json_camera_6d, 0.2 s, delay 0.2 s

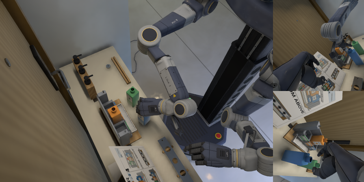R 38 68 980, -15 -16 98, -97 22 -11, 24, tips 15 20 124, 15 74 125, 6 44 74, -10 41 66, -21 39 60. L 204 224 795, -56 32 77, 81 41 41, 26, tips 15 -19 124, 15 -75 125, 6 -43 74, -10 -41 66, -21 -39 60. Base. Camera 1058, -1 -50 -87
{"right": {"position": [0.038, 0.068, 0.980], "rotation": [0.196, 0.962, 0.191, -0.969, 0.220, -0.111], "gripper": 0.024, "thumb": [0.015, 0.020, 0.124], "index": [0.015, 0.074, 0.125], "middle": [0.006, 0.044, 0.074], "ring": [-0.010, 0.041, 0.066], "little": [-0.021, 0.039, 0.060]}, "left": {"position": [0.204, 0.224, 0.795], "rotation": [0.188, -0.854, 0.486, 0.810, 0.414, 0.415], "gripper": 0.026, "thumb": [0.015, -0.019, 0.124], "index": [0.015, -0.075, 0.125], "middle": [0.006, -0.043, 0.074], "ring": [-0.010, -0.041, 0.066], "little": [-0.021, -0.039, 0.060]}, "base": [0.000, 0.000, 0.000]}

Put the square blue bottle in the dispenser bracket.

{"right": {"position": [0.038, 0.080, 1.000], "rotation": [0.195, 0.963, 0.185, -0.969, 0.218, -0.113], "gripper": 0.024, "thumb": [0.015, 0.020, 0.124], "index": [0.015, 0.074, 0.125], "middle": [0.006, 0.043, 0.074], "ring": [-0.010, 0.041, 0.066], "little": [-0.021, 0.039, 0.060]}, "left": {"position": [0.204, 0.224, 0.795], "rotation": [0.188, -0.853, 0.487, 0.810, 0.415, 0.414], "gripper": 0.026, "thumb": [0.015, -0.018, 0.124], "index": [0.014, -0.076, 0.125], "middle": [0.006, -0.043, 0.075], "ring": [-0.010, -0.041, 0.066], "little": [-0.021, -0.039, 0.060]}, "base": [0.000, 0.000, 0.000]}
